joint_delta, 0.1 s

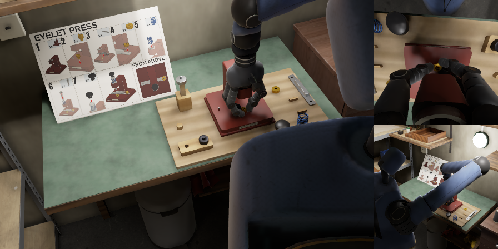R joints 115 3 -113 110 -62 16 86, 603 163 66, 0 0 -100, -35 94 0, 10, tips 0 -16 176, 15 15 178, -15 16 178. Torso joints 637. Base. Camera -296 183 932, 68 13 -72, 9 -99 -9

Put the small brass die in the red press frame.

R497499499500501496501490t500509497i500492497m500492497
